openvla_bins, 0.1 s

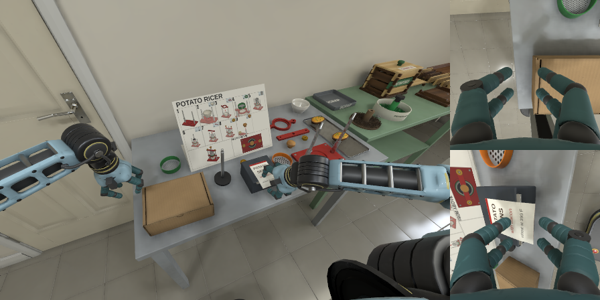R 166 110 621, -18 27 95, 30 93 -20, 39, tips 19 -28 131, 19 28 131, -19 27 131, -19 -28 131. L -302 116 550, -5 59 80, 95 -23 23, 36, tips 19 26 131, 19 -26 131, -19 -26 131, -19 26 131. Base. Head -22 44. Camera 607, 0 -72 -70

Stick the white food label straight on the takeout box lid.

127 127 132 128 128 128 91 128 128 128 128 128 128 128 128 128 128 128 128 128 128 128 128 128 128 82 128 128 128 128 128 128 128 128 128 128 128 128 128 128 128 128 128
